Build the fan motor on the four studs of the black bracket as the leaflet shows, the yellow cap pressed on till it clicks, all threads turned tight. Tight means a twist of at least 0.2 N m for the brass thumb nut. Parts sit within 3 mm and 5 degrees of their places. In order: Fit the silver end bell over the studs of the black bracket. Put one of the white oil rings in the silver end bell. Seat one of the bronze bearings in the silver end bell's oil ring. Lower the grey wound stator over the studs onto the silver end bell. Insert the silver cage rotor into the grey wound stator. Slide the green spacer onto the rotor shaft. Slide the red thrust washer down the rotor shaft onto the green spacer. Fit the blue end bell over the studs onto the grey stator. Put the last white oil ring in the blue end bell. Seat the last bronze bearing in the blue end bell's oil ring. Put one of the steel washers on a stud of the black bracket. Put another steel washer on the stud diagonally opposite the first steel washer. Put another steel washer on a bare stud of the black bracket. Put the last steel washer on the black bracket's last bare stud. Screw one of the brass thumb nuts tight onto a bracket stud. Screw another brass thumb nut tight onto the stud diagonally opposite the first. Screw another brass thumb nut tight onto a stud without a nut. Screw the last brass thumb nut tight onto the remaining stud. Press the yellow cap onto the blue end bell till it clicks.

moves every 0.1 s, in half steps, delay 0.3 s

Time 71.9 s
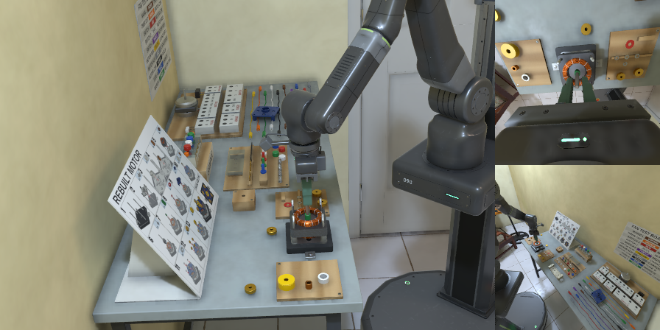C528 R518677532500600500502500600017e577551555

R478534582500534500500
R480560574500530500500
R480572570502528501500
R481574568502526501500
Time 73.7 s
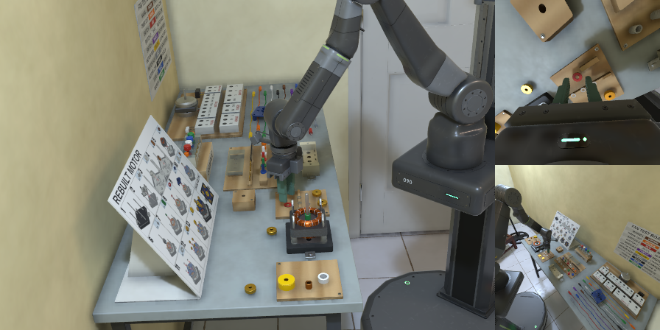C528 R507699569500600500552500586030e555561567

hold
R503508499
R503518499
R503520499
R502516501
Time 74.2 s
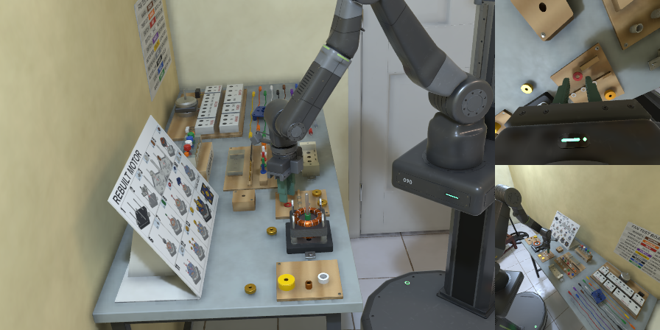C528 R507699569500600500552500586030e555561567

R503514502
R503512502
R503506499
hold
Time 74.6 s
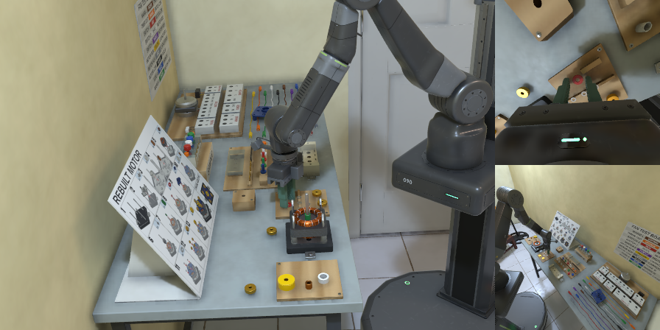C528 R507703569500600500552500586030e552563566

hold
R503500499500500500487
hold
hold
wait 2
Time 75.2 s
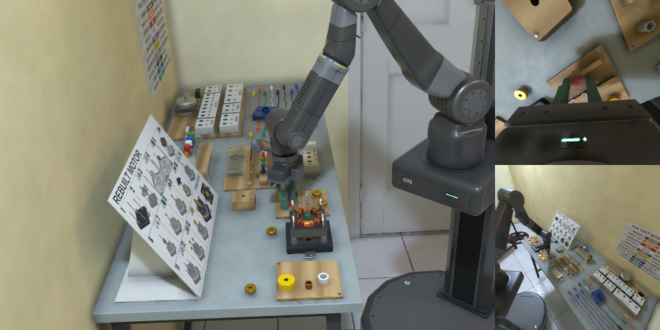C528 R507704569500600500552500586030e551564566

hold
hold
R502500501500500500495
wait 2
R504478498
R505452491500498500500
R511436474500490500500
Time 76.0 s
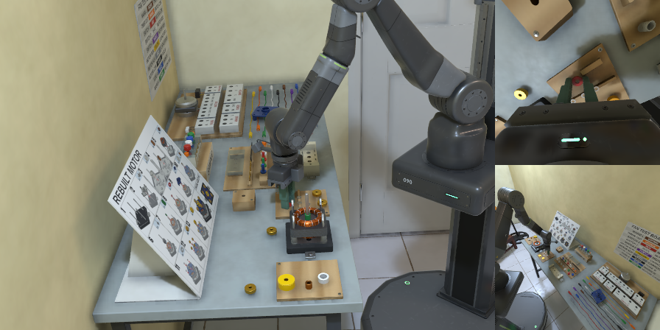C528 R507704568500600500552500586021e551564566

R516430454500480500500
R519426439500474500500
R523422433500472500500
R524422431500470500500
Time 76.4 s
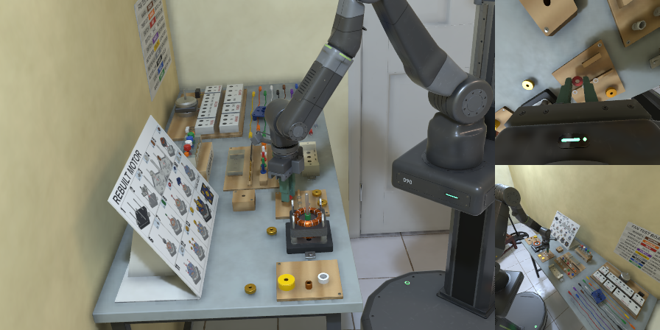C528 R508696566500600500549500587021e558559566

R524426428500470500500
R524438424500470500500
R525452422500468500500
R519472439498474499500
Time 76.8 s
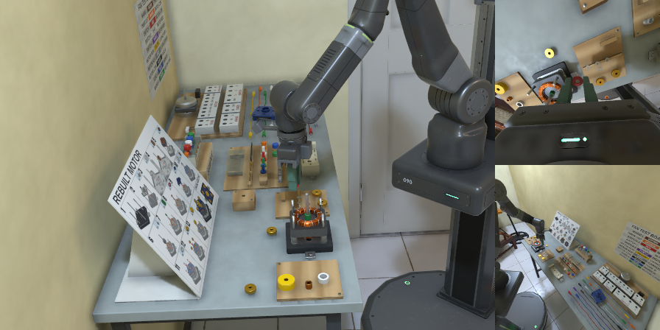C528 R513679551500600500529500596021e572550563

R513488461498484499500
R508496479498490499500
R504496489
hold
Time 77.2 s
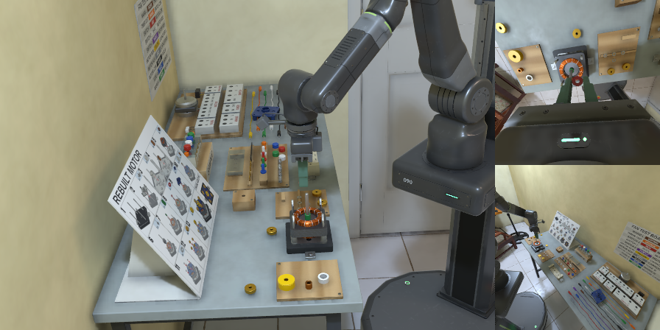C528 R517668535500600501507499600021e581547560

R503498499
hold
hold
hold
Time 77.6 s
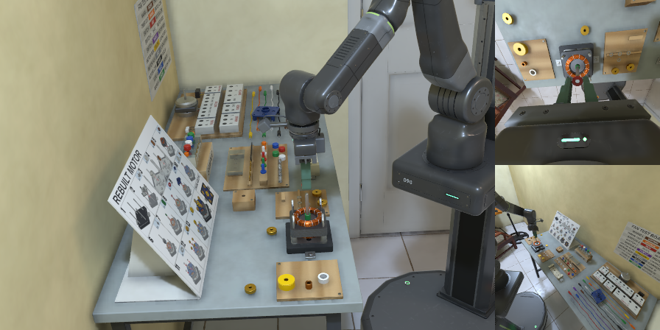C528 R518668532500600500502500600021e581547559

hold
hold
R502500504
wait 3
R502516501
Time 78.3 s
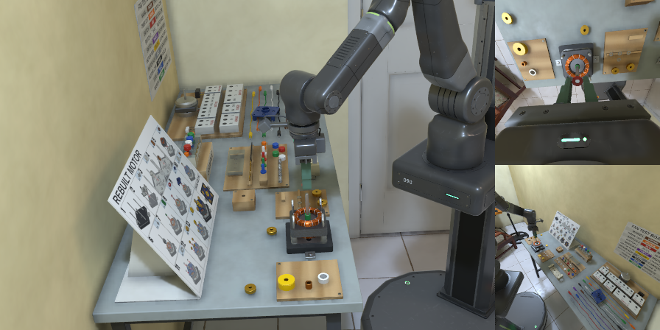C528 R518668532500600500502500600021e582547559

R503534499
R501532498
R502520501
R503508502
hold
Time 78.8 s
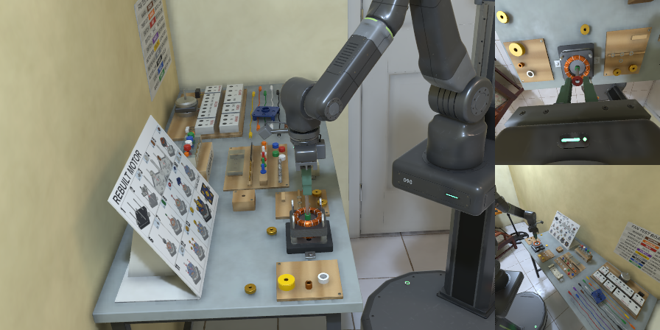C528 R518673532501600500503500600021e580549557

hold
hold
R499518502
R499538502
R502550501
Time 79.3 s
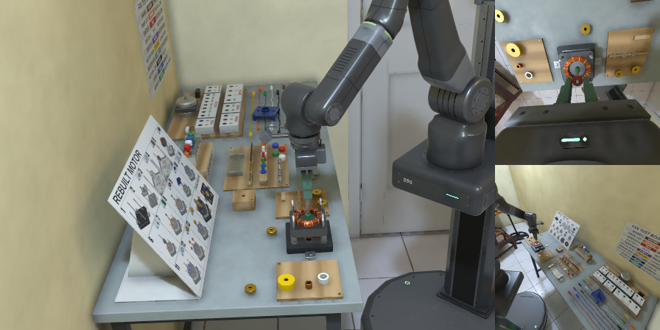C528 R518675532500600500503500600021e578549556

R502548501
R502536501
R502524501
R502510501
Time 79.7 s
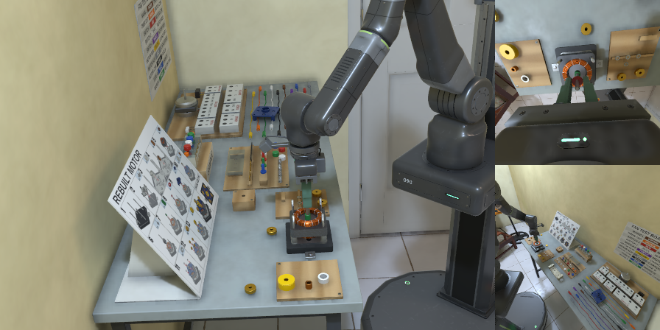C528 R518682532501600500503500600021e574553553

hold
R502500501
hold
R502500501502498501510
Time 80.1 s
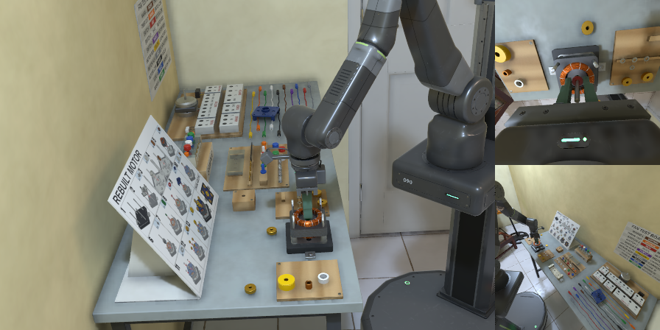C528 R518688532500600500502500600021e571555551

R502500501502498501505
R502500501500500500500
hold
hold
hold
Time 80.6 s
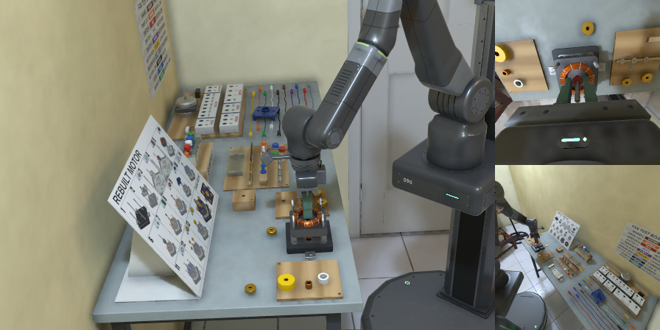C528 R518688532500600501502499600021e571555551

hold
hold
R502476501
R502454501
R503440502
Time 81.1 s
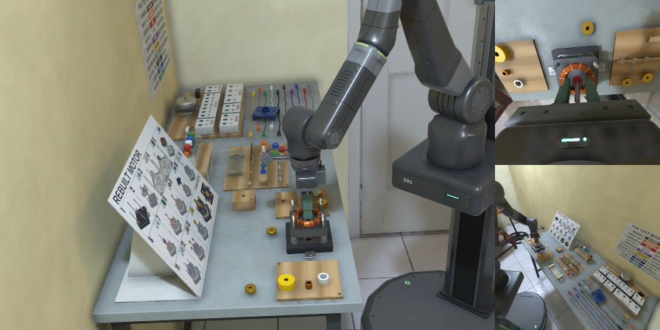C528 R518688532500600500502500600026e571556551

R502438504500500500516
R500440512
R498450527500502500500
R496470558
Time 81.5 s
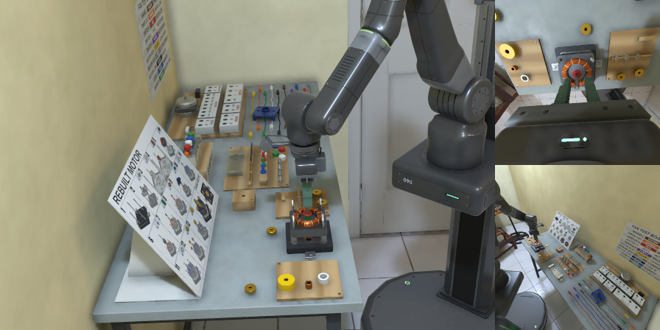C528 R518678532500600500502500600026e575552554

R492492588500502500500
R490502608500504500500
R490504617500506500500
R488504620
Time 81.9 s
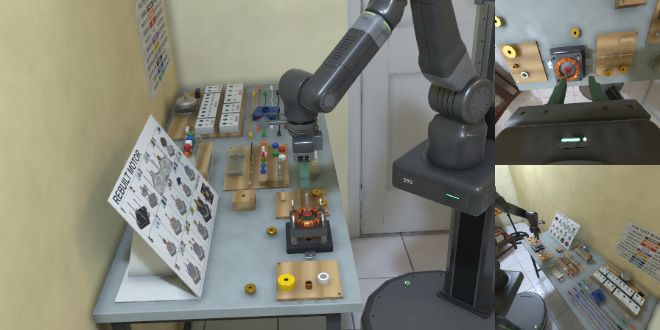C528 R517669542500600500503500600042e581547561

R488506623502504501500
R488506623502506501500
R488506623
R488506623502504501500
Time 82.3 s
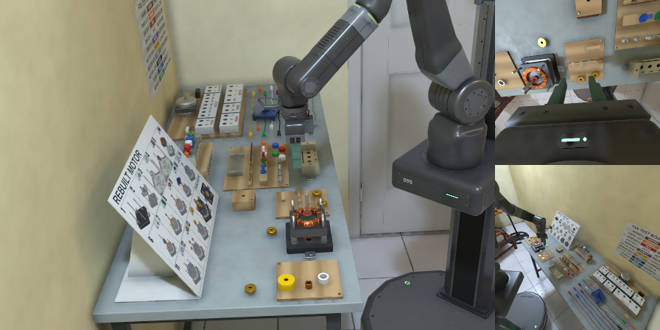C528 R514671568500600499506501600042e579545572

R488506623502504501500
R488506623502504501500
R488506623502504501500
R488508623501506498500
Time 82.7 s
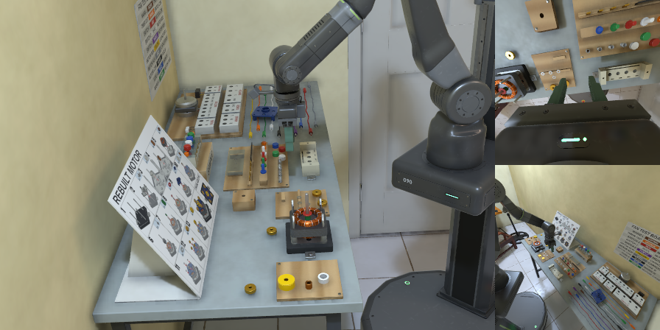C528 R511672595500600499510501600042e575546583

R488506623
R488506623502504501500
R488506623502504501500
R487506622502504501500
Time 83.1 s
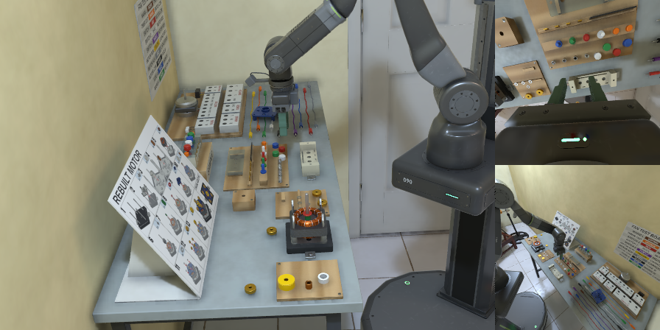C528 R508674622500600499514501599042e569549595

R487506622502506501500
R488506623
R488506623503504499500
R488506620503506499500
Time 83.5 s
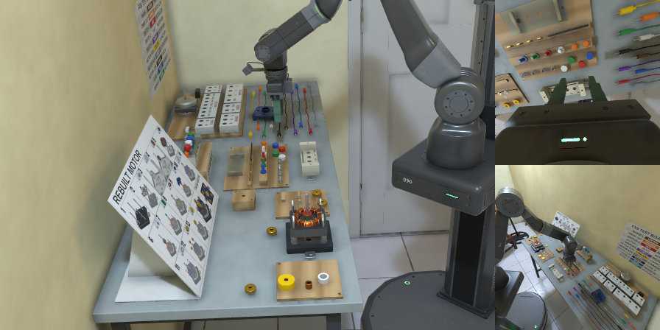C528 R505675650500600499517501599042e564554609

R488506620
R489506621500504500500
R489506621500504500500
R488506620502504501500
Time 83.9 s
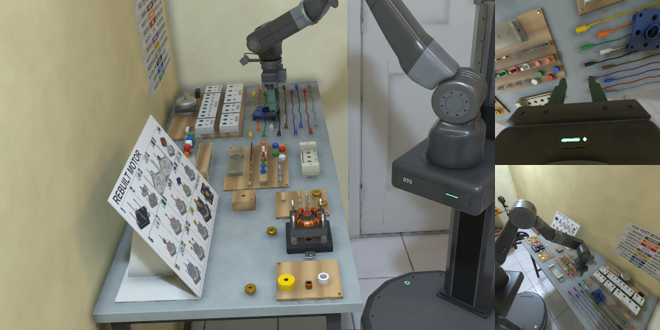C528 R502677678500600500520500598042e559563624

R487506617502506501500
R489506610
R491504594502504501500
R493502568
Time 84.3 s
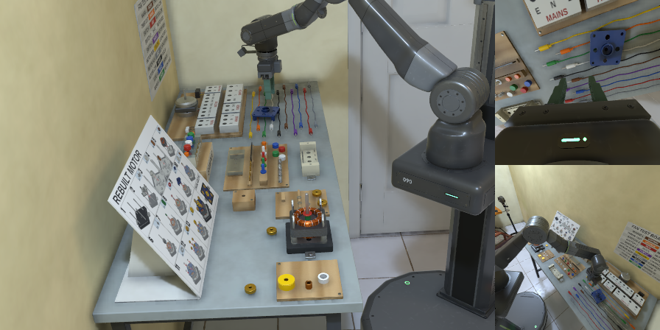C528 R500678705500600499523500597042e554576640

R496500542
R498500520
R500500507
hold
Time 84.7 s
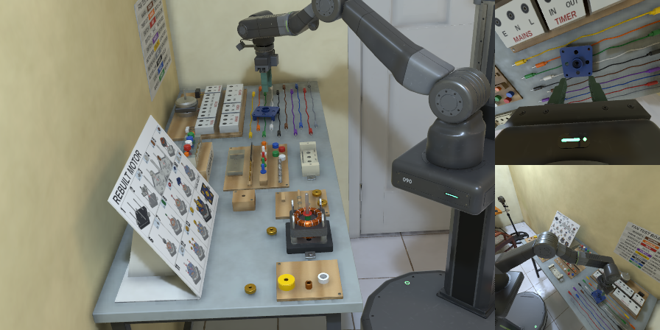C528 R498680724500600499526500597042e551592653

hold
R499498497
hold
R499500497
R498514496
R495532493
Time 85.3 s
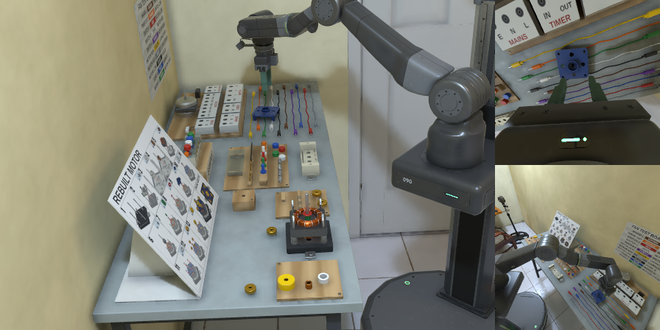C528 R498680726500600500526500597042e551595654

R493544491
R493548491
R493550491
R493546491
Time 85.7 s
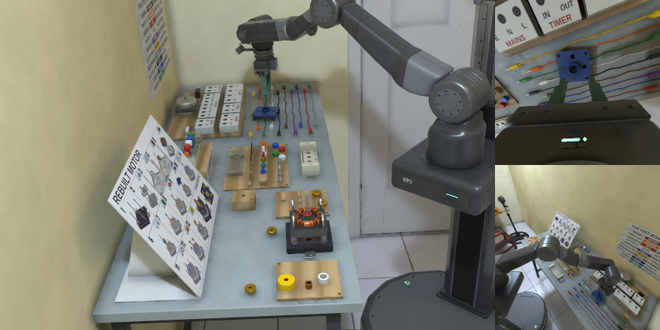C528 R497685725500600500526500597042e550596655

R497538494
R498526496
R499520497
R499516497
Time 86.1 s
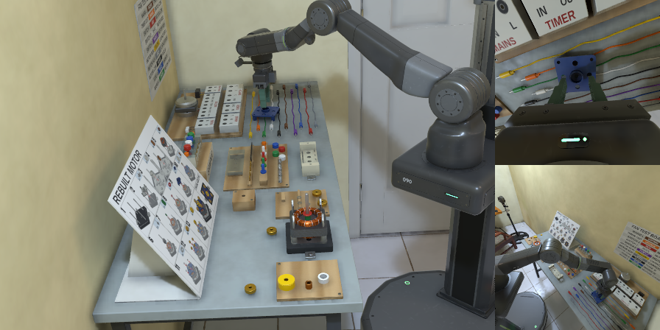C528 R495696724500600500526500597042e547601655

R501508498
hold
hold
R501498498500500500479
